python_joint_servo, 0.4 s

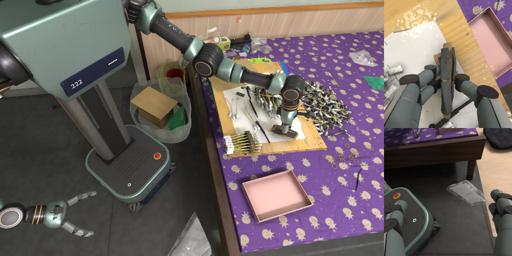R joints -53 52 102 137 -28 -24, 261 -317 570, 52 62 -59, 73 -68 -7, 126, tips 0 -75 146, 12 74 147, -12 74 147. L joints 54 15 37 8 -78 90, 705 408 687, 24 7 -97, 21 -98 -2, 0, tips 0 10 147, 12 -9 148, -12 -7 148. Torso joints 539. Camera 683 -233 1390, -35 47 -81, 79 61 1
right.servo_j([-0.930, 0.913, 1.788, 2.393, -0.494, -0.419])
right.gripper.move(0.126)
right.move_thumb(0.000, -0.075, 0.146)
right.move_index(0.012, 0.074, 0.147)
right.move_middle(-0.012, 0.074, 0.147)
left.servo_j([0.944, 0.264, 0.654, 0.134, -1.360, 1.571])
left.gripper.move(0.000)
left.move_thumb(0.000, 0.010, 0.147)
left.move_index(0.012, -0.009, 0.148)
left.move_middle(-0.012, -0.007, 0.148)
torso.move(0.539)

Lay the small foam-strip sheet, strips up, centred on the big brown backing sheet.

right.servo_j([-0.930, 0.914, 1.789, 2.393, -0.493, -0.419])
left.servo_j([0.936, 0.280, 0.649, 0.148, -1.348, 1.560])
left.move_thumb(0.000, 0.002, 0.144)
left.move_index(0.012, -0.002, 0.146)
left.move_middle(-0.012, -0.002, 0.146)
